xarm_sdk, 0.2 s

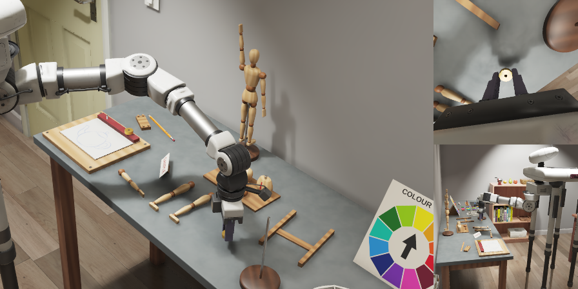R 526 -556 45, 1 0 -100, -62 -79 -1, 26. Base. Camera -373 -1293 1056, 63 56 -54, 69 -72 6
arm.set_servo_cartesian([525.7, -556.4, 45.4, -179.5, -0.6, -38.3])
arm.set_gripper_position(204)
base.move(0.0, 0.0, 0.0)

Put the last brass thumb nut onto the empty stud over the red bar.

arm.set_servo_cartesian([540.5, -519.6, 51.3, -179.7, -0.3, -17.9])
arm.set_gripper_position(0)
base.move(0.1, 0.0, 0.0)
